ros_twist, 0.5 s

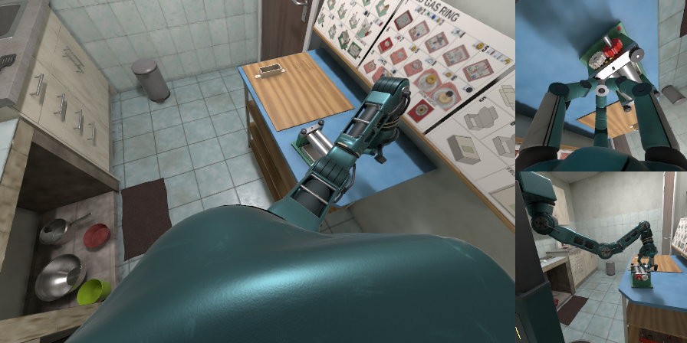R 348 -480 154, 23 8 -97, 82 53 24, 15, tips 0 -15 151, 14 8 151, -14 8 151. Base. Camera 91 -22 712, 45 -16 -88, -34 -94 0

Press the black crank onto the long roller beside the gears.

twist: {linear: {x: -0.034, y: 0.007, z: -0.024}, angular: {x: 0.23, y: -0.58, z: -0.08}}
gripper: {position: 0.001}
thumb: {thumb_x: 0.002, thumb_y: 0.000, thumb_z: 0.000}
index: {index_x: 0.000, index_y: 0.000, index_z: 0.000}
middle: {middle_x: 0.000, middle_y: 0.000, middle_z: 0.000}
cmd_vel: {linear: {x: 0.000, y: 0.000}, angular: {z: 0.000}}
